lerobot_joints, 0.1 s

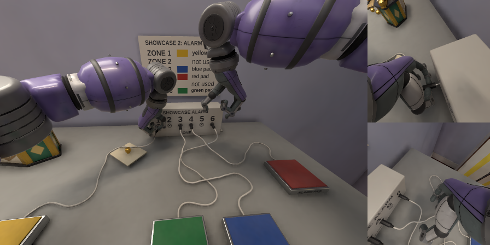R joints 160 27 -100 83 -80 108 -35, 582 -127 148, 17 34 -92, 2 -94 -34, 40, tips 15 9 115, 15 85 117, 6 44 74, -10 41 66. L joints 142 17 -95 70 84 -101 153, 654 74 43, 28 -34 -90, 7 -92 38, 0, tips 17 -36 105, 24 -57 108, 6 -45 64, -10 -43 56. Torso joints 233. Base. Head -3 26. Camera 227 -5 294, 89 -5 -44, -5 -100 0
{"right_j1.pos": 160.1, "right_j2.pos": 27.3, "right_j3.pos": -99.6, "right_j4.pos": 82.6, "right_j5.pos": -80.3, "right_j6.pos": 107.8, "right_j7.pos": -35.2, "right_grip.pos": 41, "right_thumb_x.pos": 15.3, "right_thumb_y.pos": 9.4, "right_thumb_z.pos": 115.5, "right_index_x.pos": 15.3, "right_index_y.pos": 84.6, "right_index_z.pos": 116.6, "right_middle_x.pos": 5.7, "right_middle_y.pos": 43.9, "right_middle_z.pos": 73.7, "right_ring_x.pos": -9.8, "right_ring_y.pos": 40.5, "right_ring_z.pos": 66.0, "left_j1.pos": 142.4, "left_j2.pos": 16.7, "left_j3.pos": -94.7, "left_j4.pos": 70.4, "left_j5.pos": 84.5, "left_j6.pos": -100.8, "left_j7.pos": 153.0, "left_grip.pos": 0, "left_thumb_x.pos": 16.9, "left_thumb_y.pos": -36.1, "left_thumb_z.pos": 105.2, "left_index_x.pos": 23.8, "left_index_y.pos": -56.6, "left_index_z.pos": 108.2, "left_middle_x.pos": 6.3, "left_middle_y.pos": -45.3, "left_middle_z.pos": 63.6, "left_ring_x.pos": -10.0, "left_ring_y.pos": -42.9, "left_ring_z.pos": 56.4, "t1.pos": 233.0, "forward.pos": 0.0, "left.pos": 0.0, "turn_left.pos": 0.0, "pan.pos": -3.0, "tilt.pos": 26.5}

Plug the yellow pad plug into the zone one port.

{"right_j1.pos": 160.0, "right_j2.pos": 27.3, "right_j3.pos": -99.6, "right_j4.pos": 82.4, "right_j5.pos": -80.4, "right_j6.pos": 107.7, "right_j7.pos": -35.3, "right_grip.pos": 42, "right_thumb_x.pos": 14.6, "right_thumb_y.pos": 9.2, "right_thumb_z.pos": 115.5, "right_index_x.pos": 15.3, "right_index_y.pos": 84.6, "right_index_z.pos": 116.6, "right_middle_x.pos": 5.7, "right_middle_y.pos": 43.9, "right_middle_z.pos": 73.8, "right_ring_x.pos": -9.8, "right_ring_y.pos": 40.5, "right_ring_z.pos": 66.1, "left_j1.pos": 142.2, "left_j2.pos": 14.7, "left_j3.pos": -94.7, "left_j4.pos": 66.2, "left_j5.pos": 84.4, "left_j6.pos": -101.1, "left_j7.pos": 152.2, "left_grip.pos": 0, "left_thumb_x.pos": 20.9, "left_thumb_y.pos": -53.1, "left_thumb_z.pos": 94.8, "left_index_x.pos": 22.5, "left_index_y.pos": -38.6, "left_index_z.pos": 95.0, "left_middle_x.pos": 6.3, "left_middle_y.pos": -45.5, "left_middle_z.pos": 63.6, "left_ring_x.pos": -10.0, "left_ring_y.pos": -43.0, "left_ring_z.pos": 56.4, "t1.pos": 233.0, "forward.pos": 0.3, "left.pos": -0.1, "turn_left.pos": 0.0, "pan.pos": -2.9, "tilt.pos": 26.5}
